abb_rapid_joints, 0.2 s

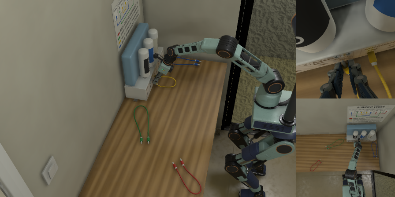R joints -17 44 -35 85 44 36 -36, 709 -59 58, 43 -1 -90, -1 -100 0, 14. Torso joints 273. Base. Camera 265 1442 1472, 23 -67 -71, -96 -26 -6
MoveAbsJ [-16.9,44.3,-34.6,85.5,44.3,36.5,-35.5], vmax, fine, tool0;
g_MoveTo 13.5;
Set_torso [273.2];
Set_base [0.0,0.0,0.0];

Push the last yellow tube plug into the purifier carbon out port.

MoveAbsJ [-16.6,44.2,-34.4,85.4,44.2,36.9,-36.2], vmax, fine, tool0;
g_MoveTo 0.0;
Set_base [0.1,0.0,0.0];
